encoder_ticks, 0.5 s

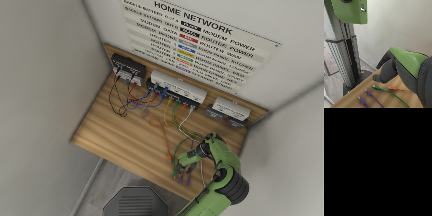R joints -59 133 89 76 66, 334 -315 984, -52 14 -84, -1 98 17, 11, tips 15 28 125, 15 65 125, 7 43 74, -10 40 66. Torso joints 715. Base. Camera 303 -215 2063, 31 0 -95, -2 -100 -1
1379,3560,3061,2907,2798,11,15,28,125,15,65,125,7,43,74,-10,40,66,715,0,0,2048

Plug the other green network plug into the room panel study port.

1384,3560,3059,2918,2802,12,15,28,124,15,65,125,6,43,74,-10,40,66,657,0,0,2048
